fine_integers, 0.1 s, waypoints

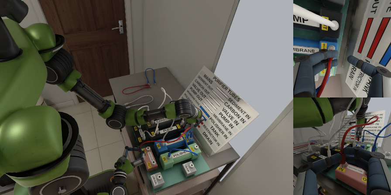R 342 -55 973, 89 44 8, 44 -90 9, 4, tips 0 -9 125, 12 11 131, -12 12 132. L 665 -47 966, 14 0 -99, 99 4 14, 19, tips 0 20 130, 12 -16 128, -12 -15 127. Base. Camera 199 -462 1757, 28 66 -70, 92 -39 1
34232,-5506,97263,-18923,-5329,-20912,375,0,-912,12483,1152,1113,13095,-1151,1233,13216,66467,-4655,96556,21047,21837,1458,1887,0,2046,12953,1152,-1604,12827,-1151,-1497,12733,0,0,0

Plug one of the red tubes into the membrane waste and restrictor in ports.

34357,-5471,97270,-18931,-5361,-20927,0,0,325,11805,1152,-312,12224,-1151,-373,12182,66243,-4330,94186,21087,21915,1371,2246,0,2112,12922,1152,-2004,13127,-1151,-2004,13024,-18,-54,0
